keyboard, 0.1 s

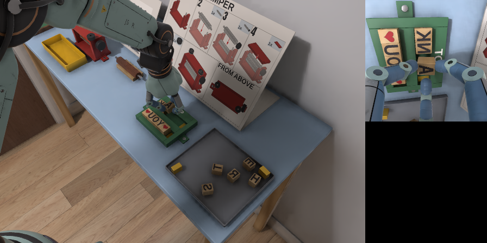R -52 626 551, 10 99 10, 97 -12 20, 27, tips 0 -22 147, 19 12 147, -17 10 146. Base. Camera 687, -2 79 62, 100 3 0

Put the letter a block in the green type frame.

> a1 f5 q1 x3
